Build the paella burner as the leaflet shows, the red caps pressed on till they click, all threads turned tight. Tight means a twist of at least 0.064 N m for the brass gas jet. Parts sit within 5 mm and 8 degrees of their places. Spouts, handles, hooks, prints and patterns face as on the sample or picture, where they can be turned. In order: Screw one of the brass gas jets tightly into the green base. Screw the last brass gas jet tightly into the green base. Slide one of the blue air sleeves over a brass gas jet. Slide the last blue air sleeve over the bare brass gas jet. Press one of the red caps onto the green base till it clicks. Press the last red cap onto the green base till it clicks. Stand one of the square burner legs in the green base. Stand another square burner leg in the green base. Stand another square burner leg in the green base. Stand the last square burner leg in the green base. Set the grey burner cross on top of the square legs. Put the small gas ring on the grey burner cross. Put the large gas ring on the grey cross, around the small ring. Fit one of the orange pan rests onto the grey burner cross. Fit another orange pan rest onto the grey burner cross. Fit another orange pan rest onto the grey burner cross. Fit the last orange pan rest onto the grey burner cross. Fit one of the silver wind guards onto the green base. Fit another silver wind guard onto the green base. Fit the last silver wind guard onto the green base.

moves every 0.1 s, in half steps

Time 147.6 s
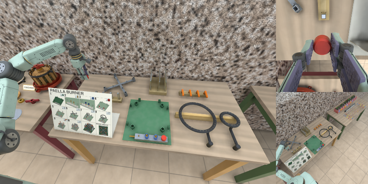C546 R405634423501600502484503401030e325596386

B498494500
B496490500
B495486500
B493482500
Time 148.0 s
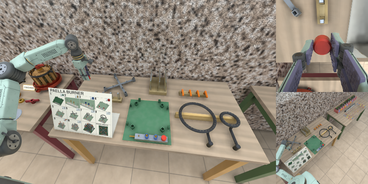C546 R409634421501600502484503401030e328596384

B492477500
B490474500
B489471500
B488469500
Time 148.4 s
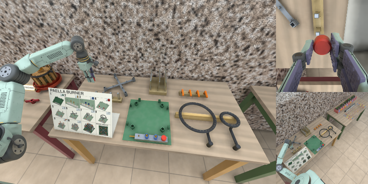C546 R420634415501600502484503401030e338596378

B487465500
B486463500
B485460499
B484459499
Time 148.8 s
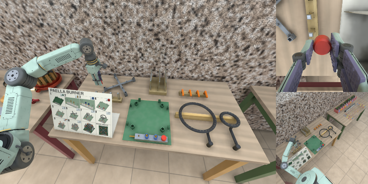C546 R433634408501600502484503401030e353596370

B484457500
B484456500
B483455500
B483456500
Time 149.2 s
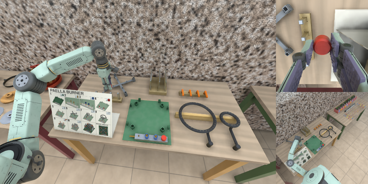C546 R453634397501600502484503401030e370596361

B482454500
B483454500
B483456500
B484458500
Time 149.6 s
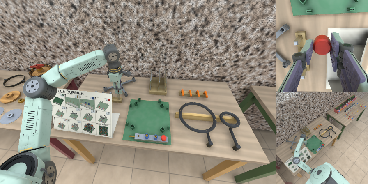C546 R469634388501600502484503401030e389596351

B485460500
B485461500
B486464499
B487466500
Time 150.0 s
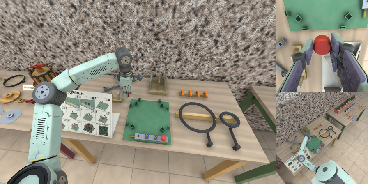C546 R487634378501600502483503401030e404596342

B489469500
B490472500
B490475500
B492479500
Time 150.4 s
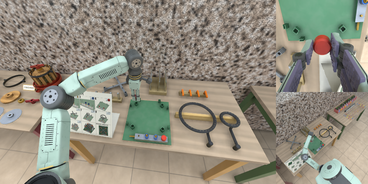C546 R497634373501600502484503401030e416596336

B493483500
B495487500
B497491500
B499495500
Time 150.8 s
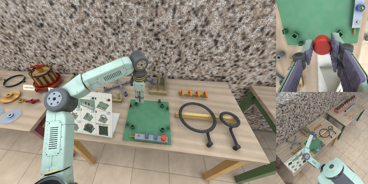C546 R502634370501600502484503401030e421596333

hold
hold
hold
hold
hold
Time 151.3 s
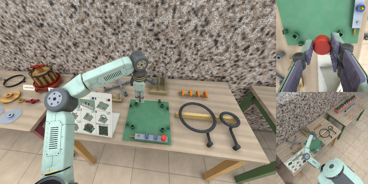C546 R502634370501600502484503401030e422596333

R498514488
R496532474
R493556454498500500500e470540514
R493572438e462552518
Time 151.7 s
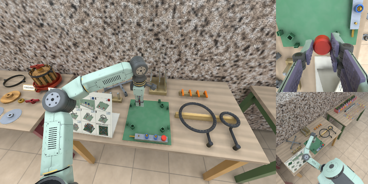C546 R501640365501600502484503401030e418599334

R492586430
R491586426498500502500
R491586426496500503500
R492586428
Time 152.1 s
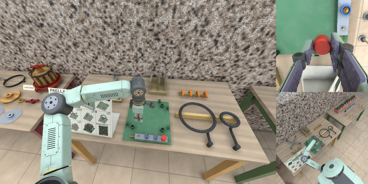C546 R500658350500600502484502401030e411607335

R492584432
R493574438
R494556458498500500500
R497538478
